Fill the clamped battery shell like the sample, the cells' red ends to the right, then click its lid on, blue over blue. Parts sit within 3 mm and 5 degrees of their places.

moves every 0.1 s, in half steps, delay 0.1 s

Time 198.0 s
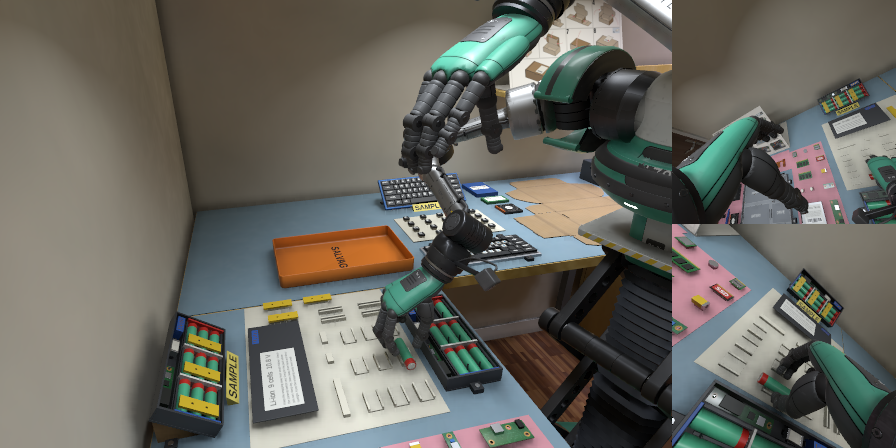C524 R526621398501600501402501480026t515526625i524567625m507567625r490540566l479539560e551554487 L531527365500600500590500543096t515512623i521394624m504394625r487393622l472396602e603524323

R502514499
hold
hold
hold
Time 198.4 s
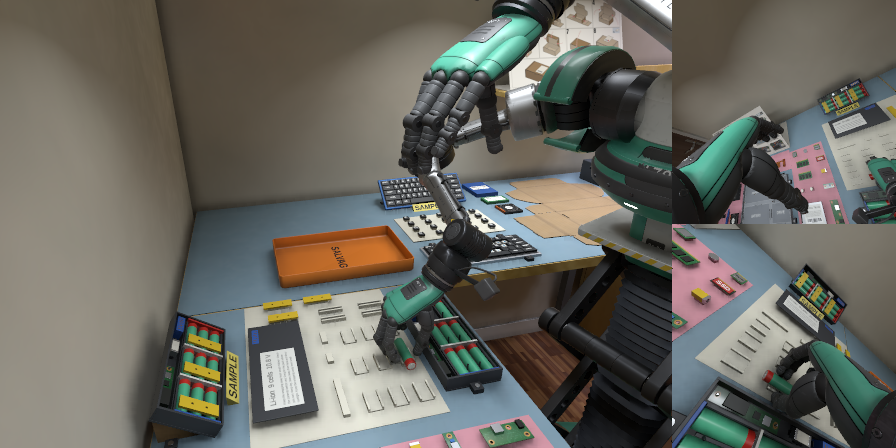C524 R527625398501600502402501481026t515526625i524567625m507567625r490540566l479539560e551556486 L531527365500600500590500543096t515512623i521394624m504394625r487393622l472396602e603524323

hold
Rt500504500i500498500m500497500
R500500500t500506500i500496500m500495500
Rm500495500
Rt500505500i500496500m500495500
Rt500500499i500496501m500499500
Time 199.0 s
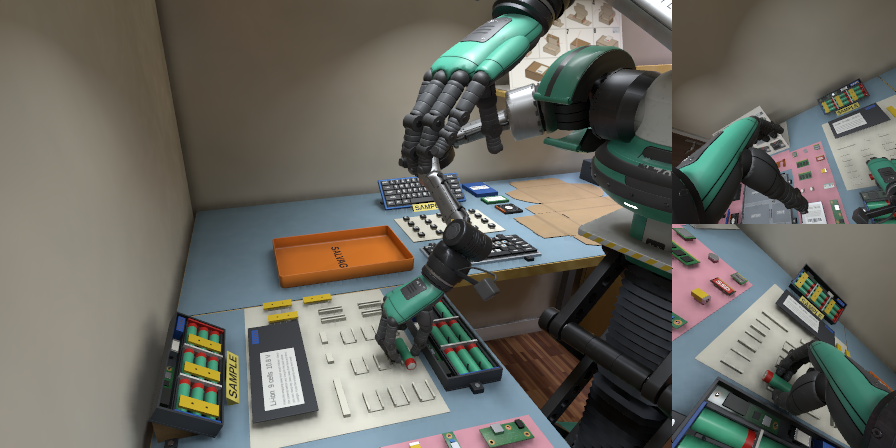C524 R527625398501600501402501481018t515530625i524564625m507563626r490540566l479539560e551556486 L531527365500600500590500543096t515512623i521394624m504394625r487393622l472396602e603524323

Ri500496500
Rt500503499i500499500m500498499
Rt501508499i499498499m499496499r500500499l500500499
R502498501t501510498m499495498r500500497l500501498
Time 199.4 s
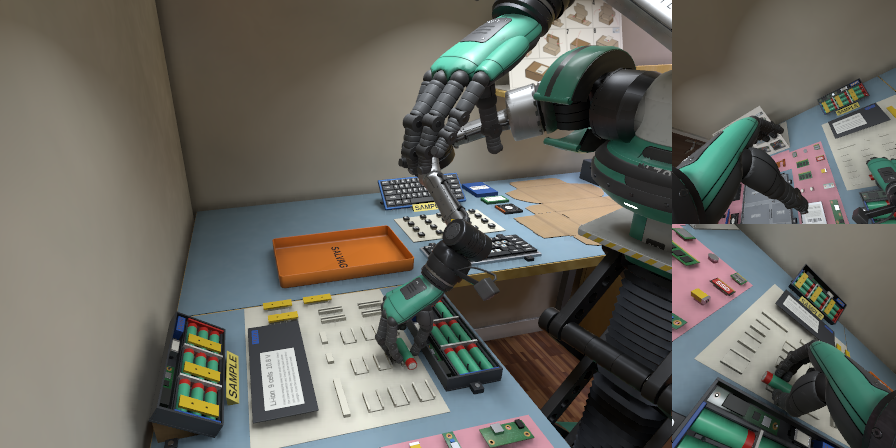C524 R526625398501600501402501481016t515531624i524562626m507562626r490540566l479539560e551556486 L531527365500600500590500543096t515512623i521394624m504394625r487393622l472396602e603524323

R502490501t501508498i499497498l501500497
R501476502500496500500i500496498m500495498r500500497l501500497
R503456505499482502500t500508498i500495498m500494498r500500497l500500498
R507442511499466502500t500509498r500500497l500501498e502460542
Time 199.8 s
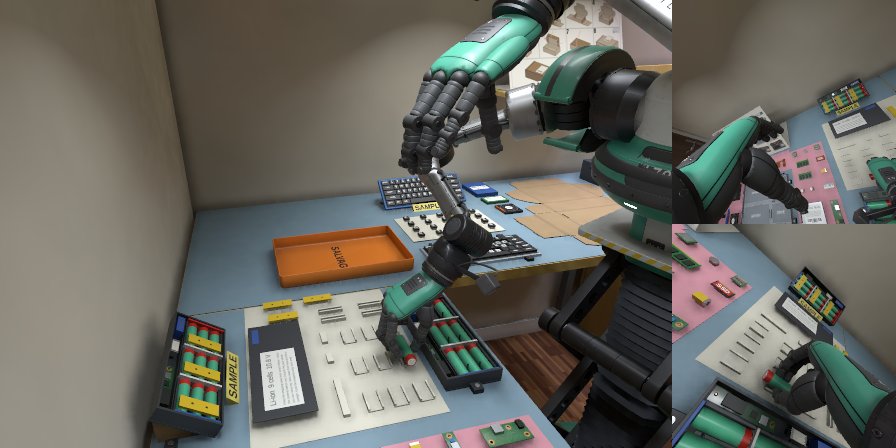C524 R527620398501600501403501476014t515532624i524561625m506561625r490540562l479539556e551554488 L531527365500600500590500543096t515512623i521394624m504394625r487393622l472396602e603524323

R511452518498448499500t500511497i499495499r500500497l500501498e511454562
R514472523498432499500t500512497i499495499m500494498l501501498e521458571
R517492528498424499500t501513496i499494499r500501497l500501498e528464573
R517498528498420499500
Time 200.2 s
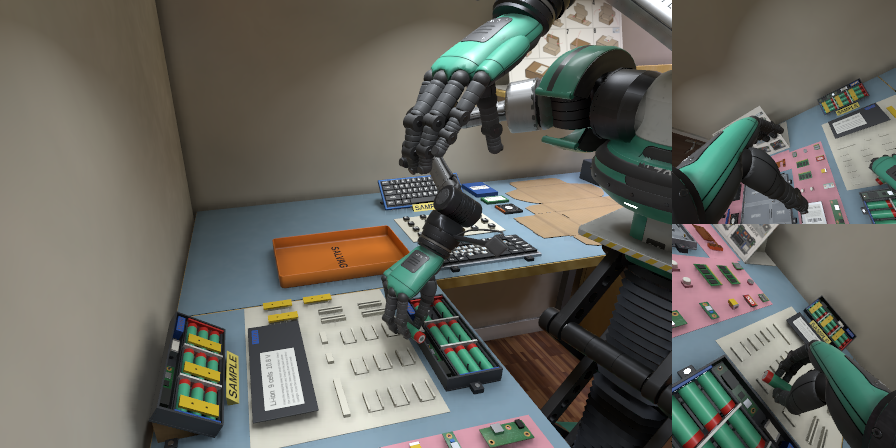C524 R529614402500600501418500443013t515533624i524561625m506561625r490540559l479540554e553547497 L531527365500600500590500543096t515512623i521394624m504394625r487393622l472396602e603524323

R517502528499420498500
R515502525499420498500m499493497r500501498l500501498
R513502525499422498500
R512500524499424498500
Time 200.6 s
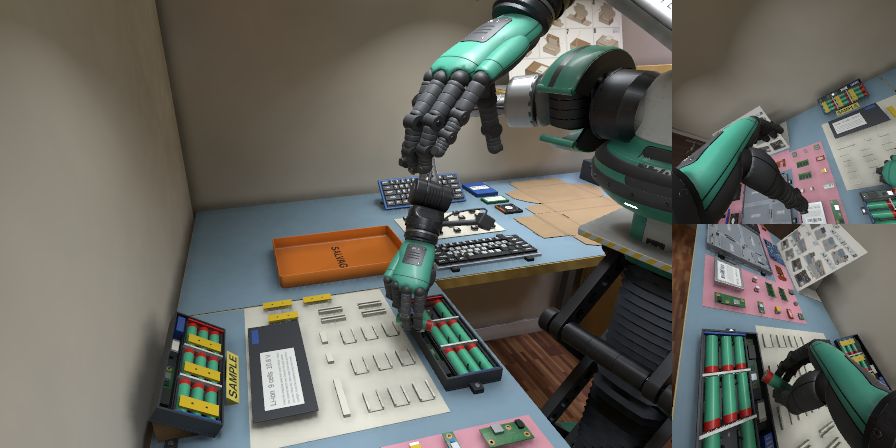C524 R533614407501600501460501408013t515533624i524561625m506561625r490542557l478541552e559541508 L531527365500600500590500543096t515512623i521394624m504394625r487393622l472396602e603524323

R513500527499424498500
R515502525499422498500t500513496r499501499
R515502525499420496500
R516500524499418496500
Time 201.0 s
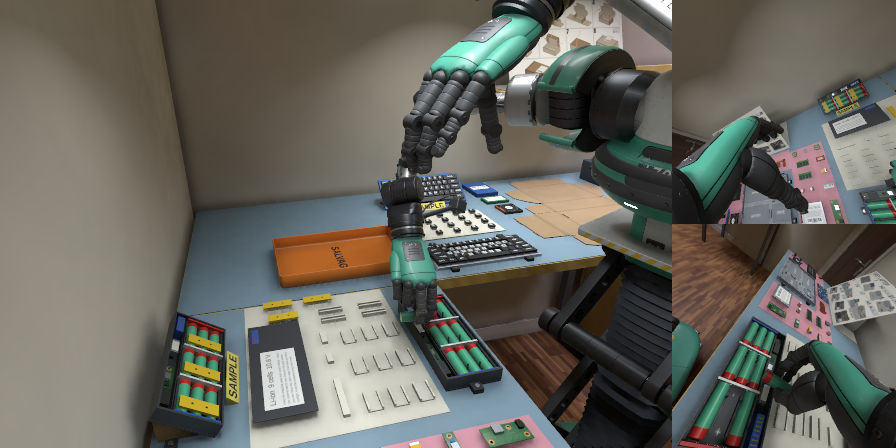C524 R536614413502600501519500402013t515533624i524561625m506561625r490543556l478542551e559540509 L531527365500600500590500543096t515512623i521394624m504394625r487393622l472396602e603524323

R516500524501418496500e480508469
R518502524501420496500e477506464
R517502526503420497500e475504459
R517502526502420499500
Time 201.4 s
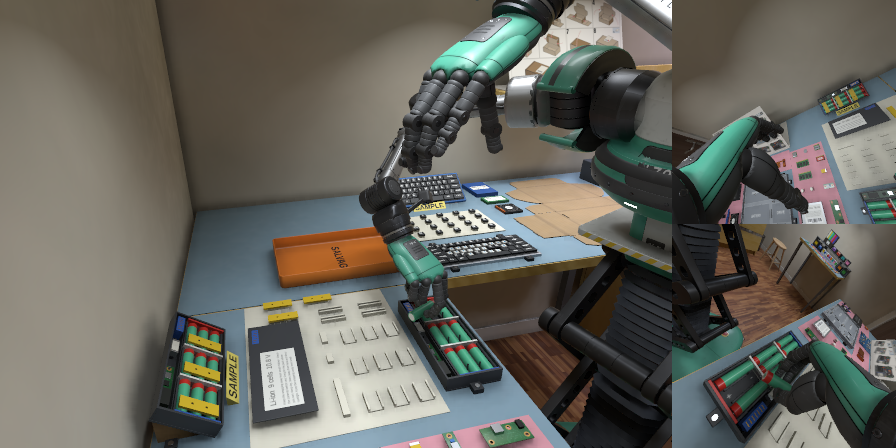C524 R539614418504600502563499422013t514533624i524561625m506561625r490543556l478542551e556541504 L531527365500600500590500543096t515512623i521394624m504394625r487393622l472396602e603524323

R515502525502420499500
R515502525504420499500
R517502526504420499500
R517502526504420499500e482498457
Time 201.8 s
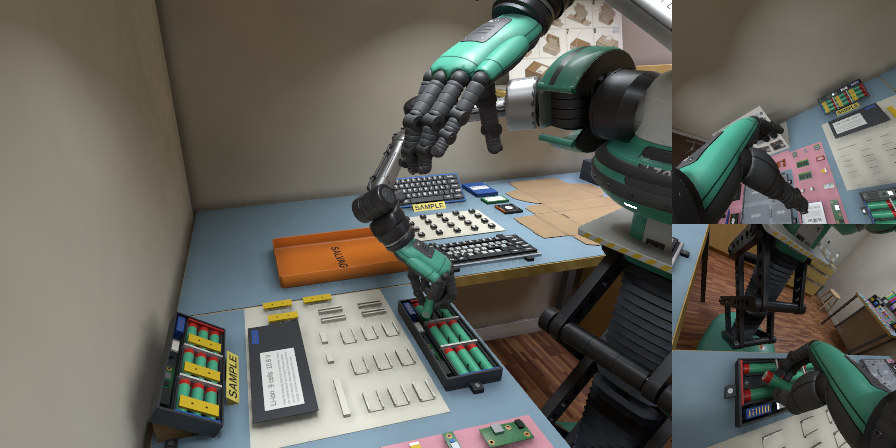C524 R542615423503600505595499468013t514533624i524561625m506561625r490543556l478542551e552543496 L531527365500600500590500543096t515512623i521394624m504394625r487393622l472396602e603524323

R516508524506428500500
R513512520506438502500
R509514513504458501500
R504510507502478501500
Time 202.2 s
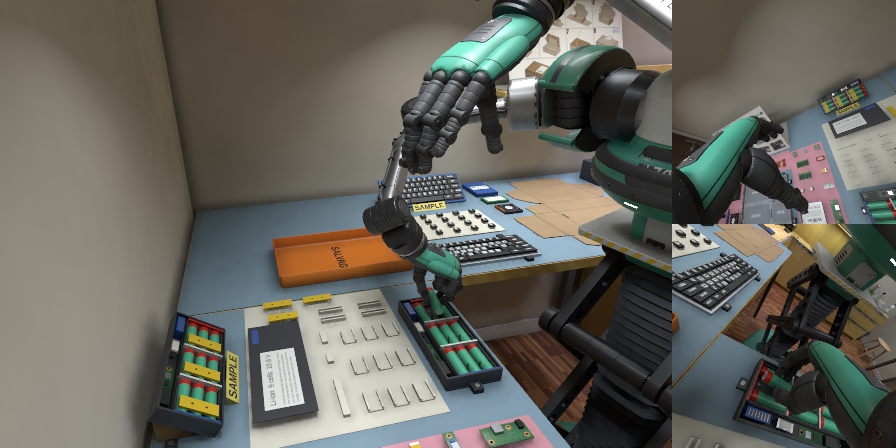C524 R545616427500600508599499514013t514533624i524561625m506561625r490543556l478542551e549543489 L531527365500600500590500543096t515512623i521394624m504394625r487393622l472396602e603524323

R501506502
hold
R500500500500500500500
hold
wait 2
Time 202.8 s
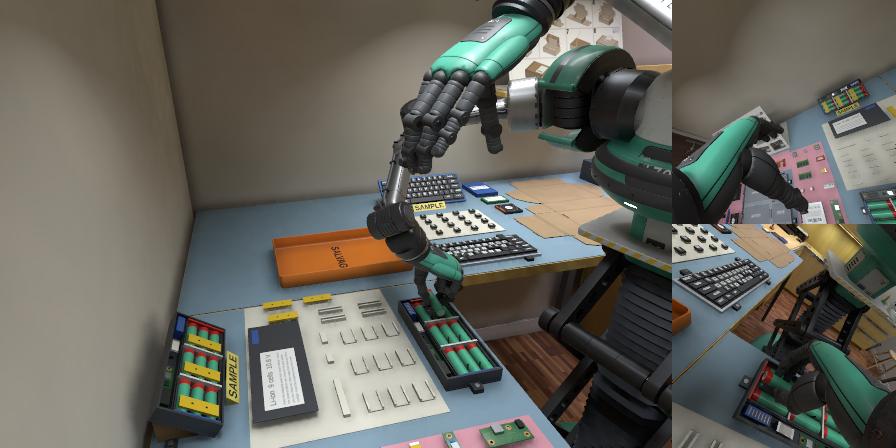C524 R545618428500600508598499520013t514533624i524561625m506561625r490543556l478542551e548544488 L531527365500600500590500543096t515512623i521394624m504394625r487393622l472396602e603524323

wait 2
R502502501
hold
R500504500498502499500
R500506500
R500508500494500498500
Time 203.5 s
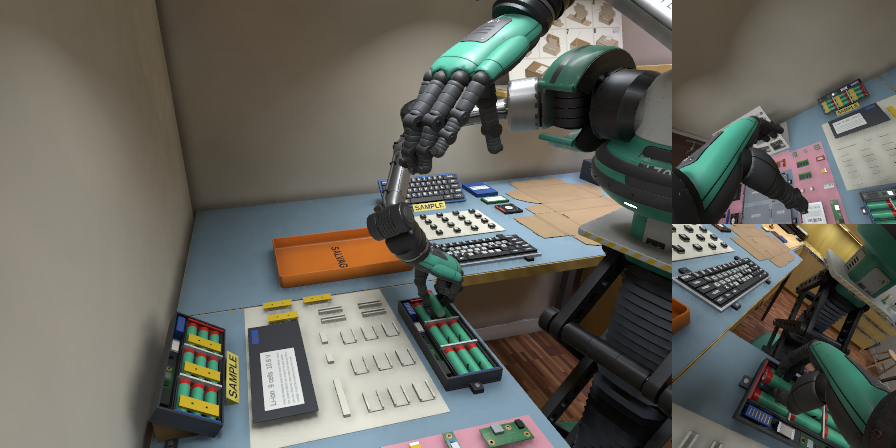C524 R545619428500600507598499519013t514533624i524561625m506561625r490543556l478542551e549544488 L531527365500600500590500543096t515512623i521394624m504394625r487393622l472396602e603524323

R500510500492500498500
R499508502488500497500
R499506502490500497500
hold
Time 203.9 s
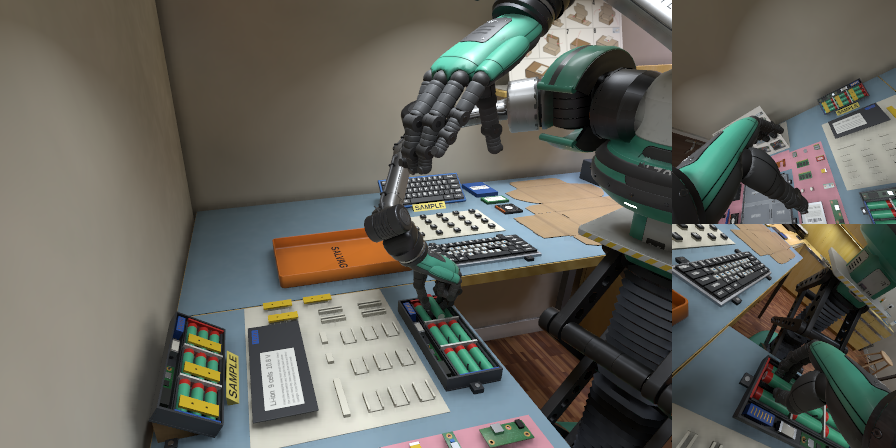C524 R545620428502600502598498519013t514533624i524561625m506561625r490543556l478542551e549545489 L531527365500600500590500543096t515512623i521394624m504394625r487393622l472396602e603524323

hold
hold
R502498501t500507498i499497499m500497499
R502496501t500501500i500499500m500499500
R500494500t500499500i500501500m500501500
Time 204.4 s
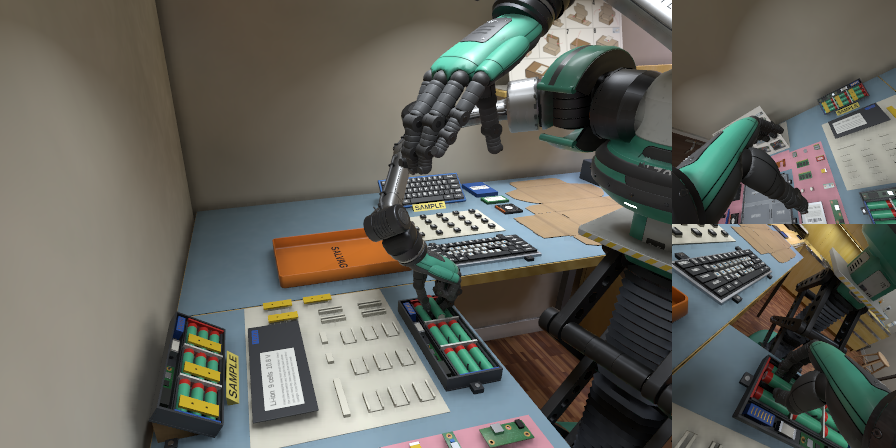C524 R546621428502600501598498519014t514532624i523561625m506561626r490543556l478542551e550545490 L531527365500600500590500543096t515512623i521394624m504394625r487393622l472396602e603524323

R500488500t500499500i500502500m500502500
R500480500t500498500i500503500m500502500
R502474501t500497500i500504500m500503500r500500501l500500501
R501478502t500495500i500504500m500504500r500499504l500498504
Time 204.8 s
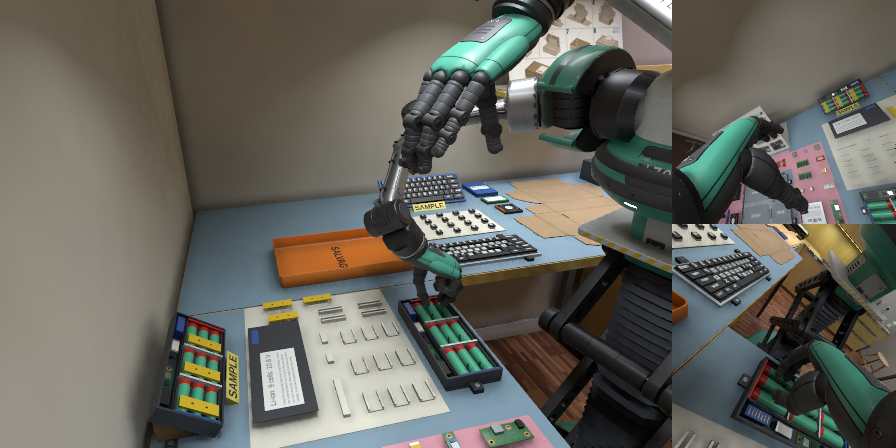C524 R545618428502600500598498519018t514530625i523564626m506564626r490543556l478542551e550544491 L531527365500600500590500543096t515512623i521394624m504394625r487393622l472396602e603524323

R499484502t501497500r501497505l500499503
Rr500498506l501498505
Rr500499503l500500503
Rr500500502l500500503
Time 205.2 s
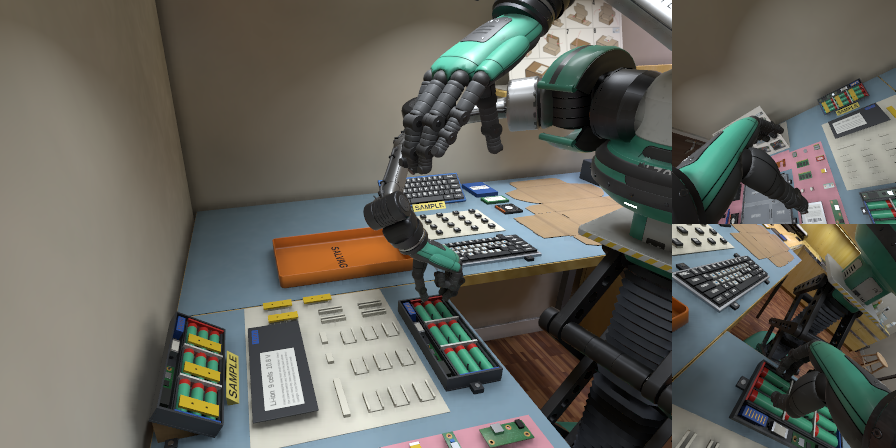C524 R545615428502600500598498519025t515527625i523567626m506567626r490540562l478540556e550543492 L531527365500600500590500543096t515512623i521394624m504394625r487393622l472396602e603524323

Rr500500502l500500502
hold
Rt500499500i500502500m500500499
Rt500491501i499512502m499491493
Rt500477502i497525502m499478476r500500501
Rt500467500i493532499m500478462l501500501
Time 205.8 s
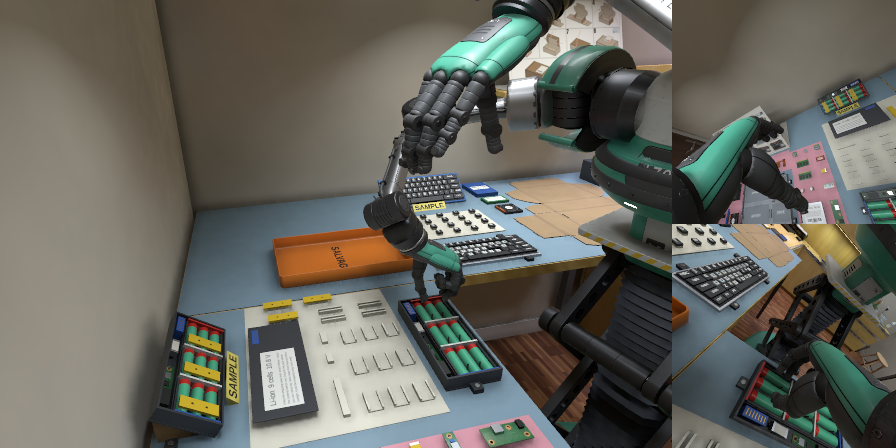C524 R545615428502600500598498519028t515525625i523571626m506565624r490540564l478540558e550543492 L531527365500600500590500543096t515512623i521394624m504394625r487393622l472396602e603524323

Rt500471497i493526496m501488460r500500502
Rt500483496m501497477
Rm501499491l500499501
Rm500500495
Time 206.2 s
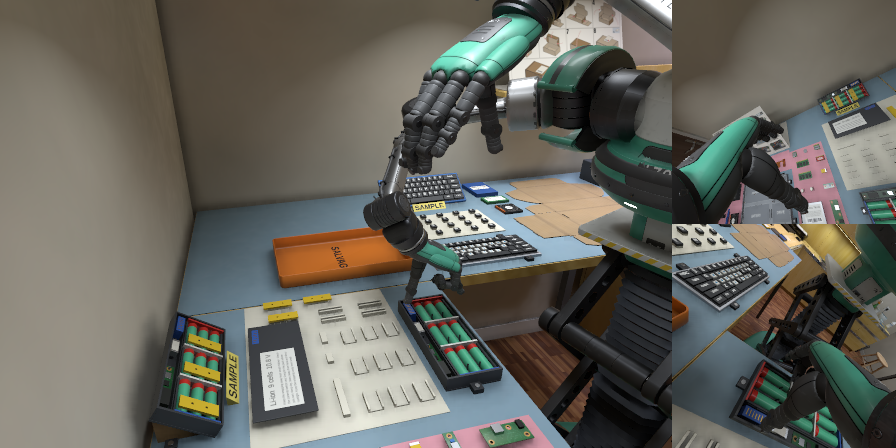C524 R545615428502600500598498519068t515491624i516604624m506543579r490540566l479540559e550543492 L531527365500600500590500543096t515512623i521394624m504394625r487393622l472396602e603524323

hold
R498498499500502500500t500510502i499495502
R489498501498506499500t500516502i499489502
R467500505496518501500t500516501i499489501
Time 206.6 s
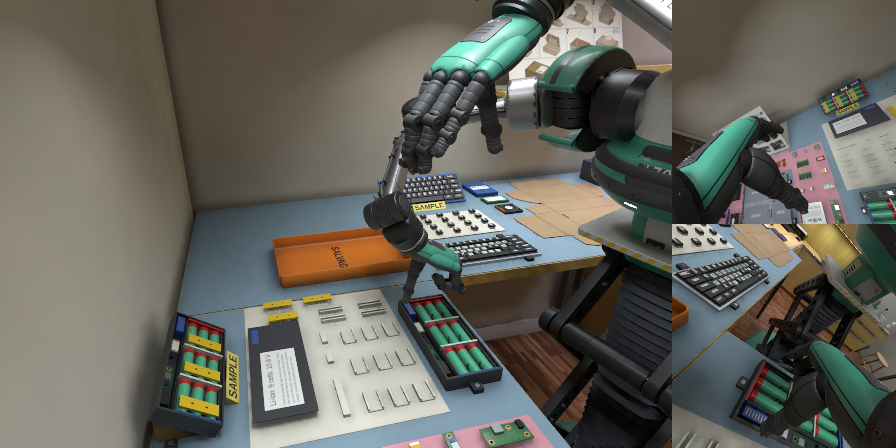C524 R545615428502600501598498519069t515490623i515605624m506543574r490540566l478539560e550543492 L531527365500600500590500543096t515512623i521394624m504394625r487393622l472396602e603524323

R436502510492534500500t500511500i500488500e504494514
R408502514488548498500t500510500i500490500e504494514
R391502516485558500500t500512500i500488500e506498514
R385504516484562504500t500513500i500488500e505504510
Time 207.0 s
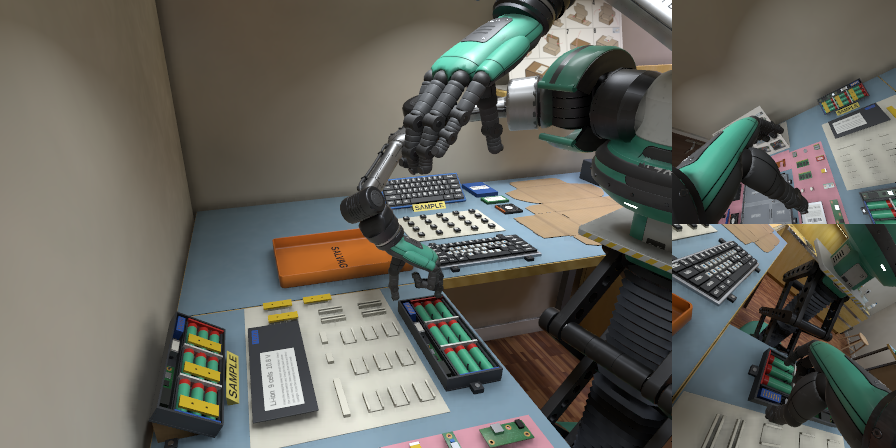C524 R534615429502600495600498498043t515508625i515589625m506543574r490540566l478539560e550542494 L531527365500600500590500543096t515512623i521394624m504394625r487393622l472396602e603524323

R382504517486564506500t500510500i500489500e505506506
R382502517485564508500t500508500i500488500e502506501
R385502516485566508500t500498500i500498500
R385504514486566511500t501504499i501493499m500500499r500500499l501500499
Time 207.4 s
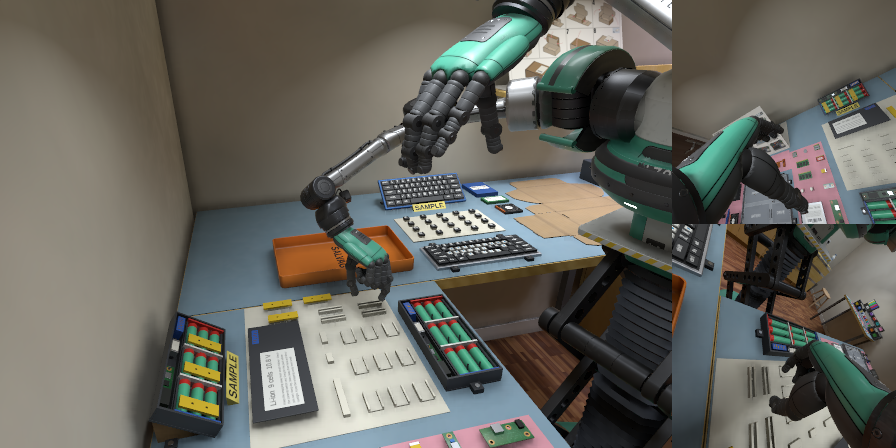C524 R510616432495599485590498456022t515521625i515574626m506543574r490540566l478539560e551544494 L531527365500600500590500543096t515512623i521394624m504394625r487393622l472396602e603524323

R383504513488564511500t500503500i500495500m500500501r500501500l501500500
R384504511490564514500m500500501
R384502511492564514500t500501500i500499500
R391506509494562515500t501507499i501493499m500501499r500500499l500500499
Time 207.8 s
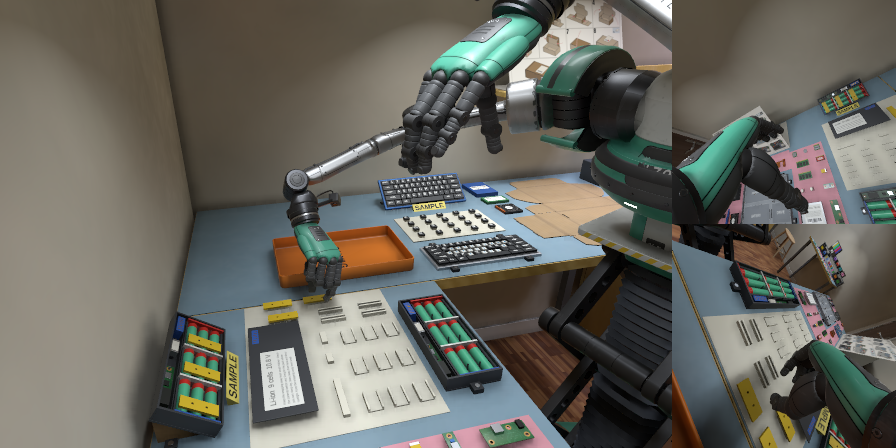C524 R486617436480597483561498421017t515524625i515569626m506543574r490540566l479539560e550546491 L531527365500600500590500543096t515512623i521394624m504394625r487393622l472396602e603524323

R398508507494558515500t500502500i500499500m500501500r500499500l500501500e490506470
R419514505496546513500l500501500e493508469
R447520503499530510500m500500501l500500501e496510472
R477520499500514506500
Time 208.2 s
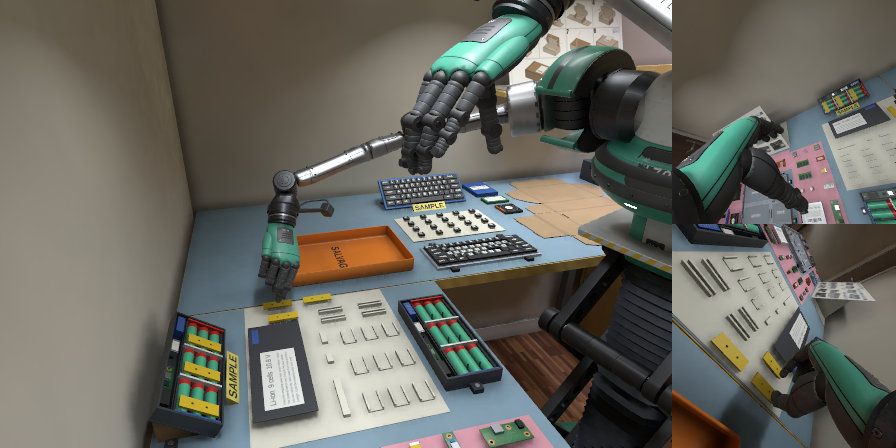C524 R465618438467594490526499403013t515527624i516566625m506544574r490540566l479539560e548548484 L531527365500600500590500543096t515512623i521394624m504394625r487393622l472396602e603524323

R492514500
R498506499
R501504498500500500500
Rl500500499
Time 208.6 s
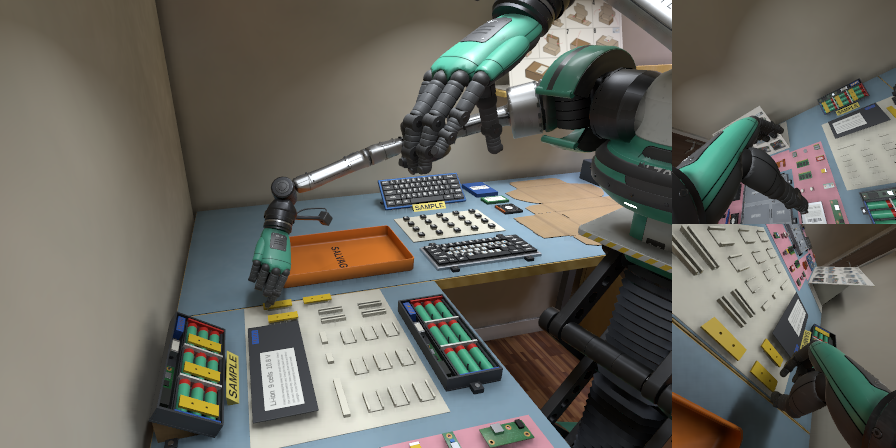C524 R462621439464593492520499402014t515527625i515567626m506544575r490540566l479539560e548550481 L531527365500600500590500543096t515512623i521394624m504394625r487393622l472396602e603524323

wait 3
Rr500501500
hold
hold
R500500500
R500504500
R500512500
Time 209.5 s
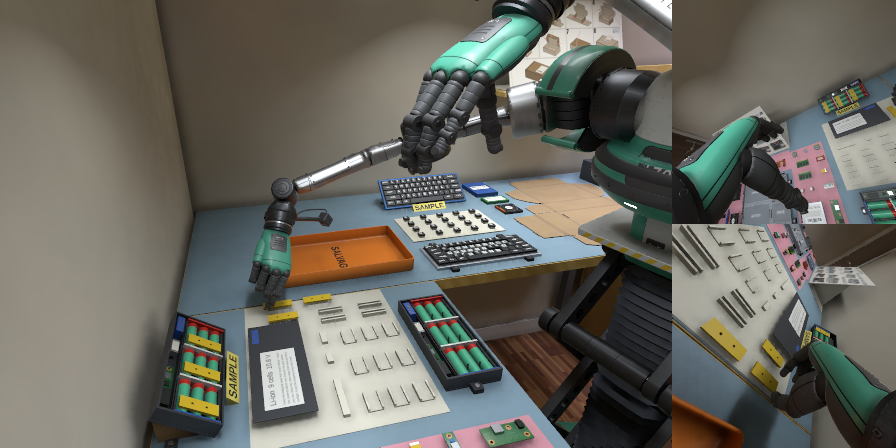C524 R462622439464593492520499402014t515527625i515567626m506544575r490540566l479539559e548550481 L531527365500600500590500543096t515512623i521394624m504394625r487393622l472396602e603524323

R500518500
R500516500
R500510500
R500504500
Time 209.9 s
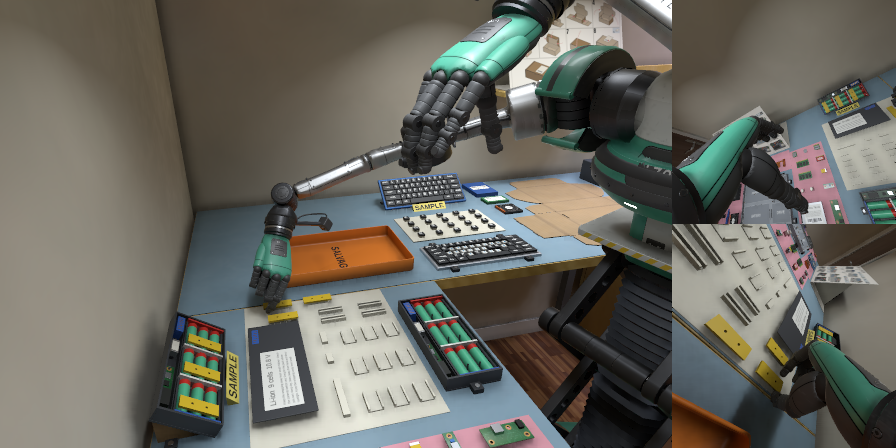C524 R462625438464593492520499402014t515527625i515567626m506544575r490540566l479539559e548552478 L531527365500600500590500543096t515512623i521394624m504394625r487393622l472396602e603524323

hold
hold
hold
Rt500506500i500495500
hold
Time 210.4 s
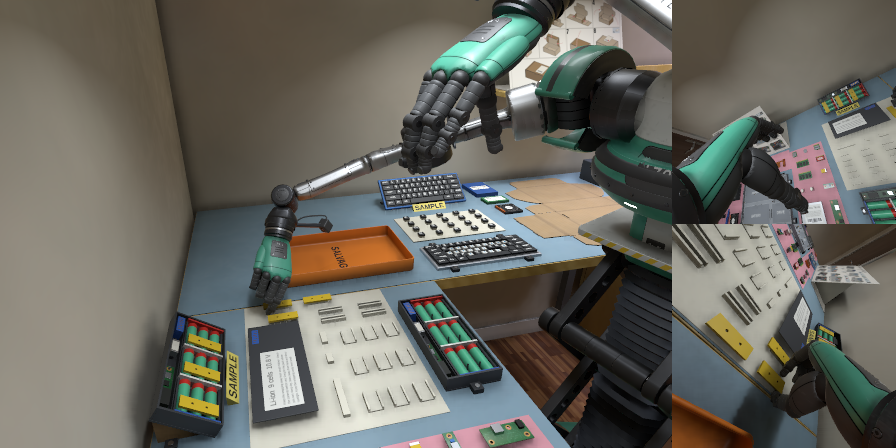C524 R462625438464593492520499402012t515528625i515566626m506544575r490540566l479539559e548552477 L531527365500600500590500543096t515512623i521394624m504394625r487393622l472396602e603524323

Rt500506500i500494500
hold
Rt500504498i501495498m500500499r500500499
Rt500506498i501493498m500500497r500500497l500500498
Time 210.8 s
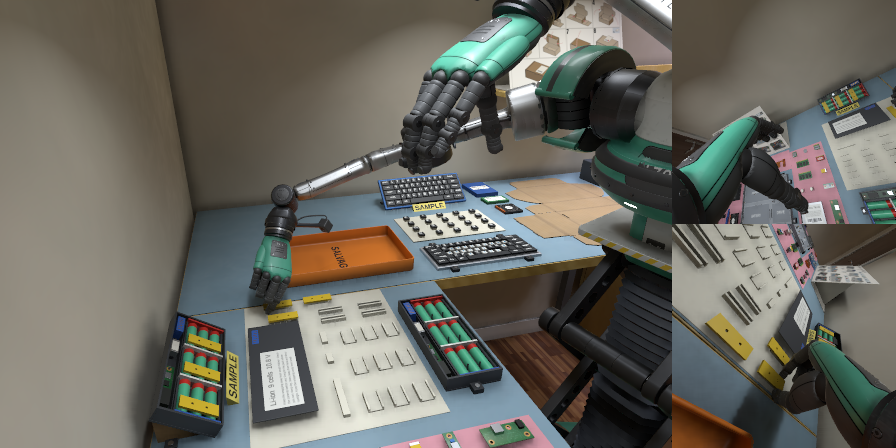C524 R462625438464593492520499402007t515531625i515563626m506544575r490540566l479539559e548552477 L531527365500600500590500543096t515512623i521394624m504394625r487393622l472396602e603524323

R500494500t500508498i501492498l501500497
R500484500m500500497r500500497
R505464497m500500497r500500497l501501498
R514444494499500502500m500500497r500500497l500501498
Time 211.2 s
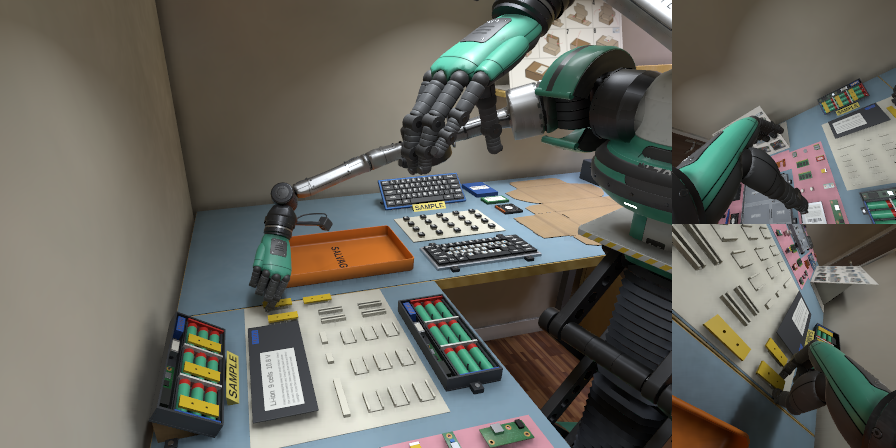C524 R462624438464593492520499402007t515531625i515562626m506544571r490540563l479539557e548552478 L531527365500600500590500543096t515512623i521394624m504394625r487393622l472396602e603524323

R535438481
R562446466499500504500m500500497r500501498l500501498
R585460452499500504500e531462586
R603478443498498506500e529466571
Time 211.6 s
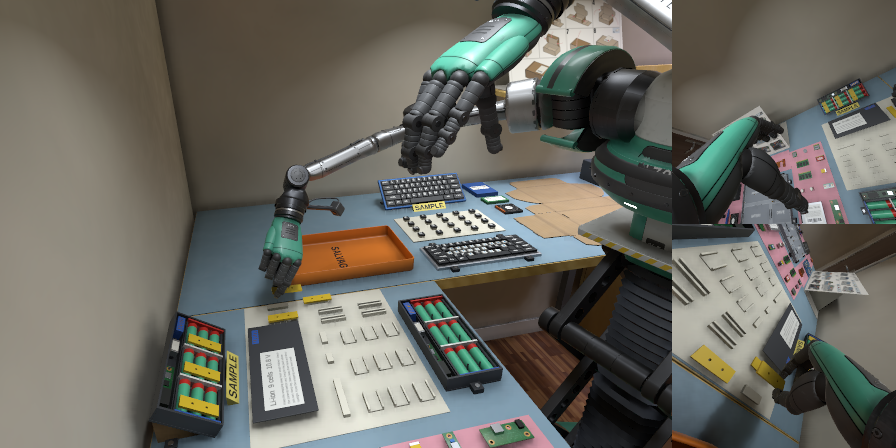C524 R470613434461592492520500402007t515531625i515562626m506544568r490541560l479541554e551545494 L531527365501600500590500543096t515512623i521394624m504394625r487393622l472396602e603524323

R611492437496498505500
R613498436496498505500
R613498438496498505500
R613496438498498506500
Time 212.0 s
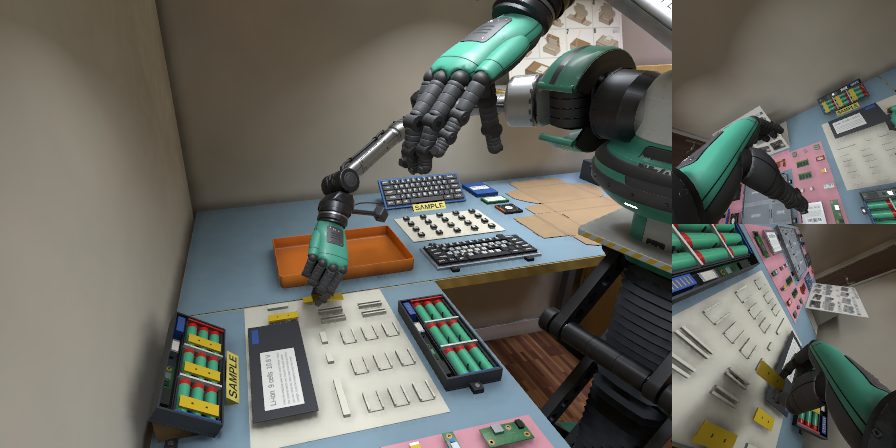C524 R494611420457590491520500402007t515532625i515562626m506544567r490541559l479541554e558539507 L531527365501600500590500543096t515512623i521394624m504394625r487393622l472396602e603524323

R613498438498500506500
R613498438498500506500
R613498438498500506500
R613498438499500504500
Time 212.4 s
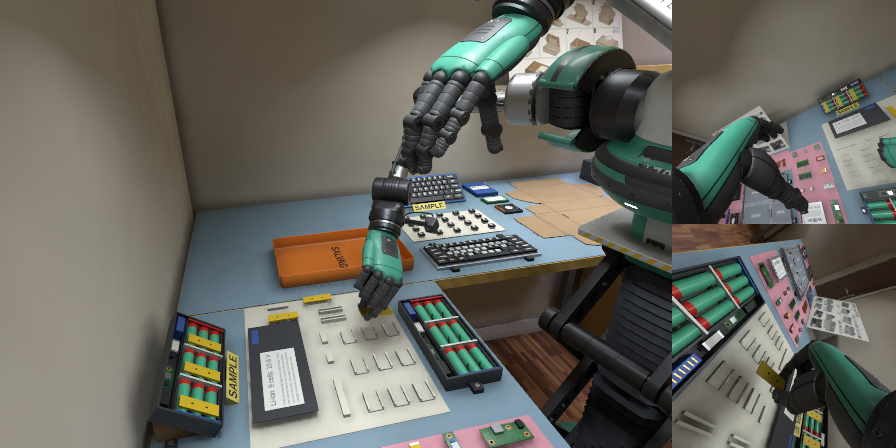C524 R513610408453588490520500402007t515532625i515562626m506544567r490541559l479541554e559538509 L531527365501600500590500543096t515512623i521394624m504394625r487393622l472396602e603524323

R610498439496500505500e490522478
R608496438498500506500
R606500440498500506500
R598508446498500506500
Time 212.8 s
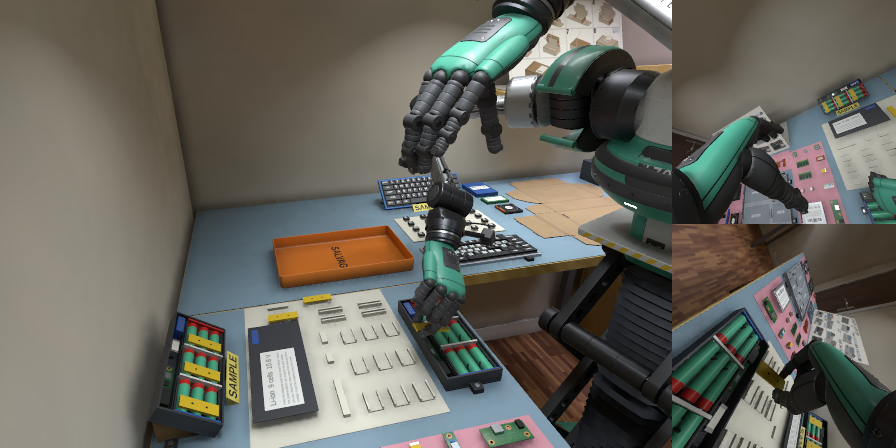C524 R538610394450586489521500402007t515532625i515562626m506544567r490541559l479541554e556544503 L531527365500600500590500543096t515512623i521394624m504394625r487393622l472396602e603524323

R580520455498500506500
R552534472
R525540487
R507532496
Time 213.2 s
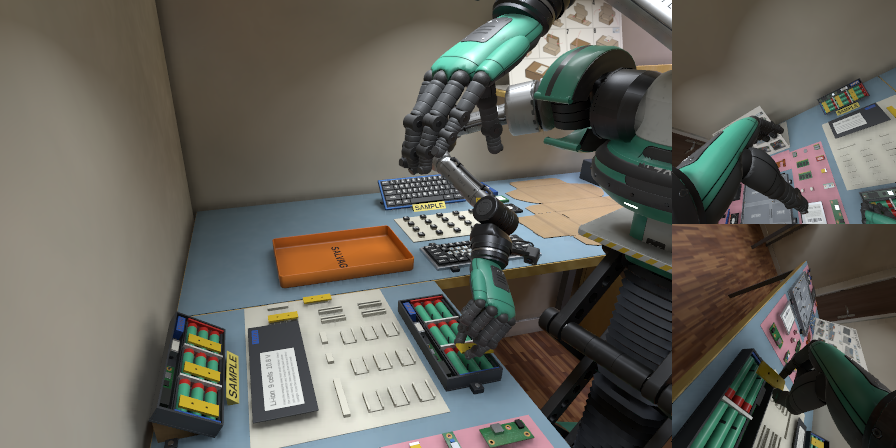C524 R550615388447584489520500402007t515532625i515562626m506544567r490541559l479541554e555552497 L531527365500600500590500543096t515512623i521394624m504394625r487393622l472396602e603524323

R502518499
Rt502507498
hold
hold
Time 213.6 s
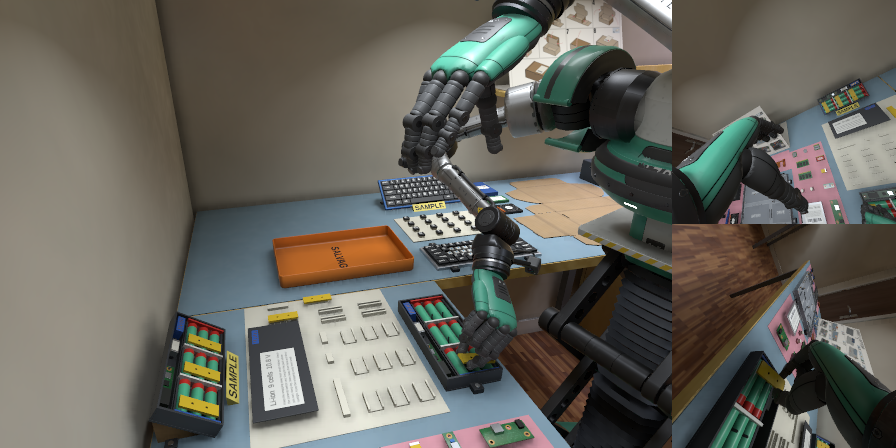C524 R550618387447584489521500402007t516532625i515562626m506544567r490541559l479541554e555555496 L531527365500600500590500543096t515512623i521394624m504394625r487393622l472396602e603524323

hold
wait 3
R499500502
R498504501498500501500
R498508501
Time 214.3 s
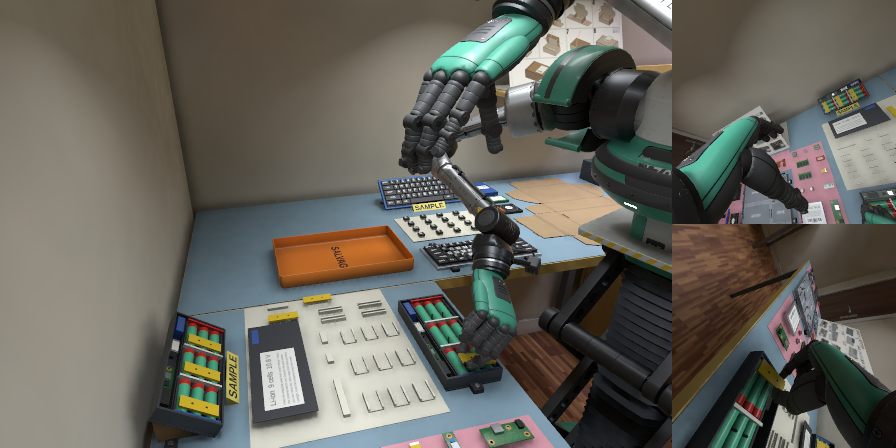C524 R550618387447584489521500402007t516532625i515562626m506544567r490541559l479541554e555554496 L531527365500600500590500543096t515512623i521394624m504394625r487393622l472396602e603524323

R498508501
R498506501t499507498
R498504501
hold
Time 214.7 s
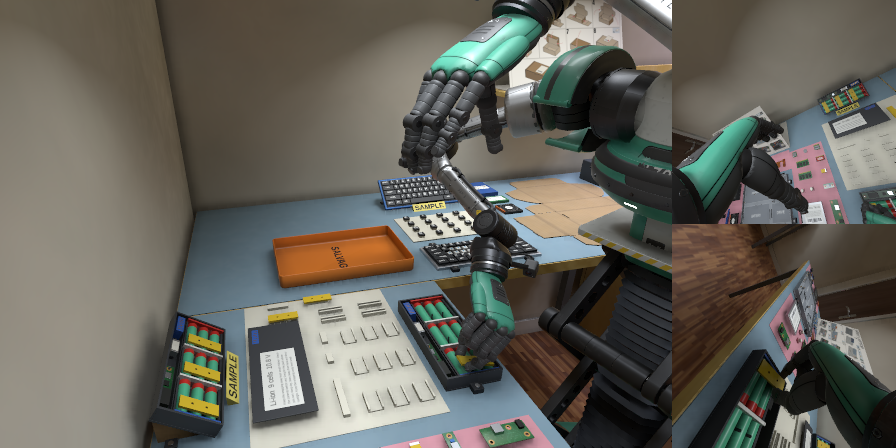C524 R550620387447584488521499402007t516531625i515562626m506544567r490541559l479541554e556555497 L531527365500600500590500543096t515512623i521394624m504394625r487393622l472396602e603524323

hold
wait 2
Rt500504499i500496499
Rt500501500i500499500
Rt500499500i500501500
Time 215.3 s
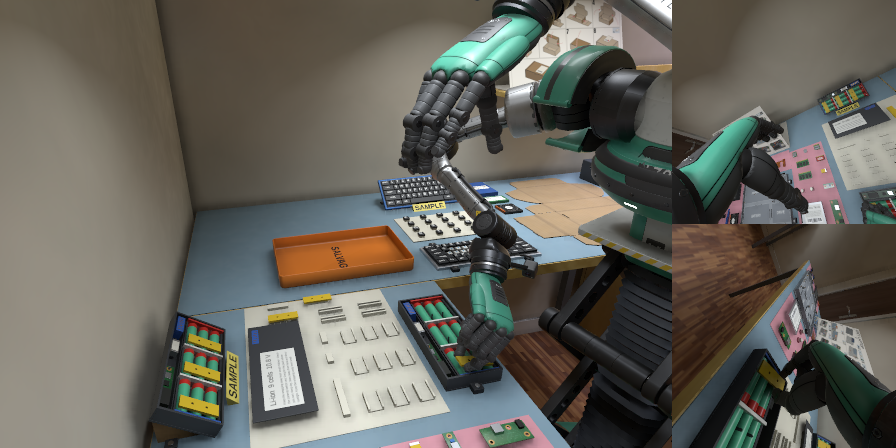C524 R549620388447584488521499402007t515531624i515562626m506544567r490541559l479541554e556555497 L531527365500600500590500543096t515512623i521394624m504394625r487393622l472396602e603524323

Rt500498500i500501500
Rt500498500i500502500
Rt500497500i500503500
Rt500496500i500504500m500500502r500500502l500500502
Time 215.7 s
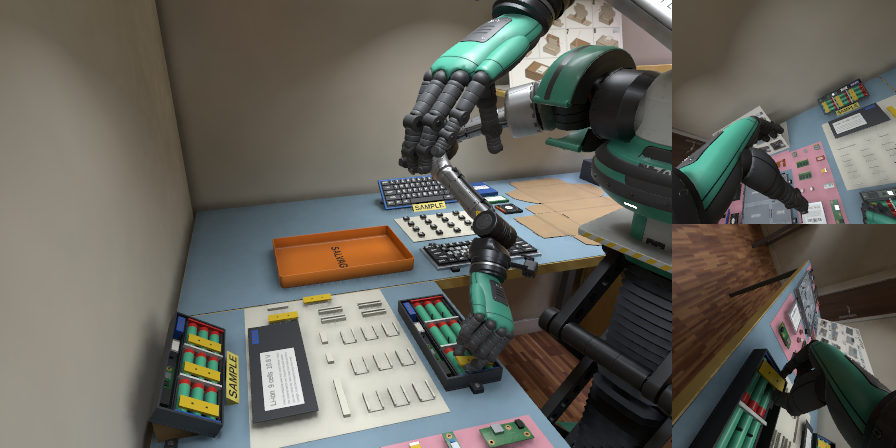C524 R549620388447584488521499402010t515529625i515564626m506544567r490541559l479541554e556555497 L531527365500600500590500543096t515512623i521394624m504394625r487393622l472396602e603524323

Rt500498500l500499504
Ri499504500m500500502
Rm500500502r500500502l500498503
Ri499504500m500500502l500499502
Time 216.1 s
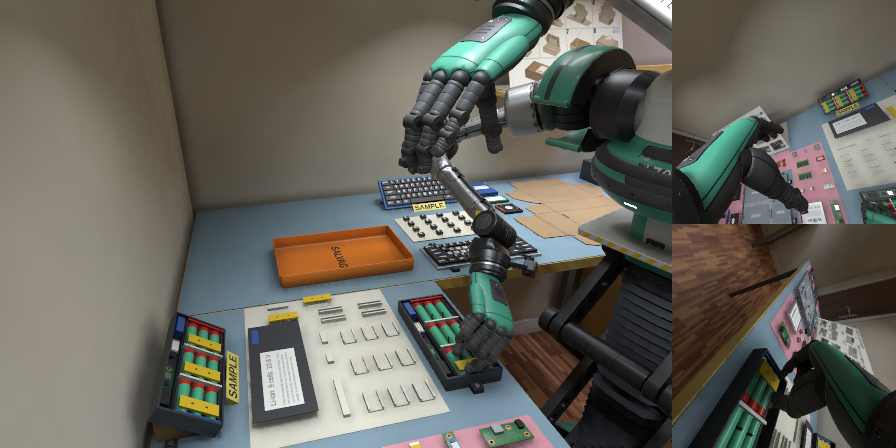C524 R549620388447584488521499402013t515526625i515566625m506544569r490541562l478540557e556555497 L531527365500600500590500543096t515512623i521394624m504394625r487393622l472396602e603524323

Rm500500502r500500502
R500496500m500500502r499500502l501500501
R500486500m500500502
R498474501m500500502r500500502
R491460503i500499500m500500502
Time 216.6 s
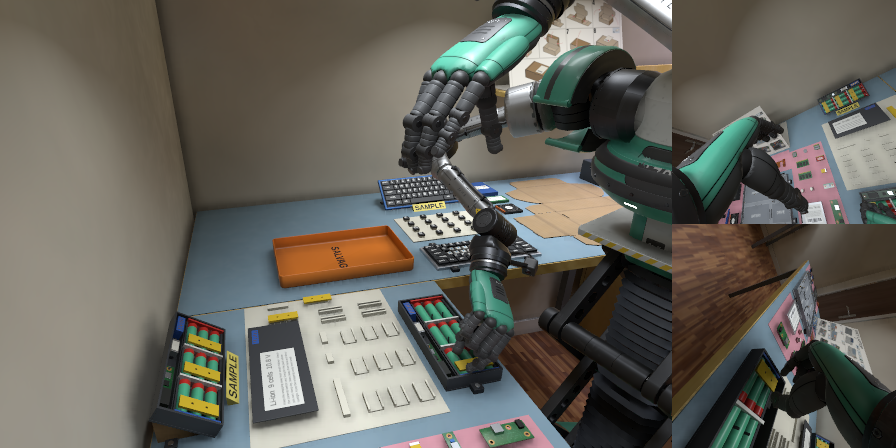C524 R549617388447584488521499402015t515526625i515569626m507544572r490541565l479539559e556554497 L531527365500600500590500543096t515512623i521394624m504394625r487393622l472396602e603524323

R474458511501500498500r500499501
R444474525501500496500i500498500r500499501e499456525
R415494541502500492500
R393504552503500490500
